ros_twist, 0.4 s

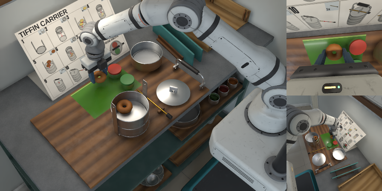R 655 290 66, 0 0 -100, -2 -100 0, 52. Base. Camera -125 806 1105, 44 -43 -79, -70 -71 0

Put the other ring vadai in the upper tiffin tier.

twist: {linear: {x: -0.138, y: 0.022, z: 0.162}, angular: {x: 0.00, y: 0.00, z: 0.00}}
gripper: {position: 0.052}
cmd_vel: {linear: {x: 0.000, y: 0.000}, angular: {z: 0.000}}
